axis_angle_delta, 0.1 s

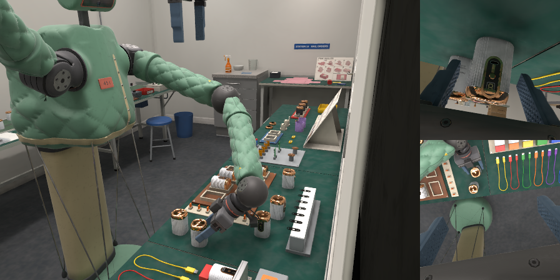R 675 -401 615, 0 0 -100, 0 -100 0, 110. L 651 -313 48, -70 -7 -71, 10 -100 0, 70. Camera 958 -1064 624, -33 89 -33, 94 34 -3

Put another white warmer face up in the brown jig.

right position: 0.0 0.0 0.0; rotation: -0.52 -0.81 -0.28 0.1
left position: -0.7 -0.1 -0.1; rotation: 0.15 -0.97 0.17 0.3; gripper: 3.5
